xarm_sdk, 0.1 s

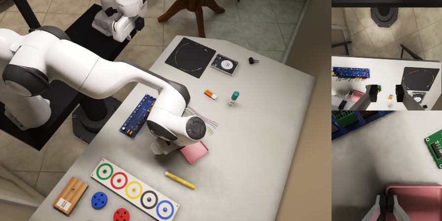R 723 -219 20, -30 16 -94, 47 88 0, 2. L 409 39 228, 0 0 -100, 0 100 0, 30. Camera 827 -552 859, -19 45 -87, 90 44 4
right.set_servo_cartesian([723.4, -218.6, 19.7, -179.8, -20.0, 151.8])
right.set_gripper_position(26)
left.set_servo_cartesian([408.7, 38.5, 228.3, 180.0, 0.0, -180.0])
left.set_gripper_position(318)

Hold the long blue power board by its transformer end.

right.set_servo_cartesian([706.2, -208.5, 19.7, -179.8, -20.0, 146.8])
right.set_gripper_position(2)
left.set_servo_cartesian([408.7, 38.5, 228.4, 180.0, 0.0, -179.9])
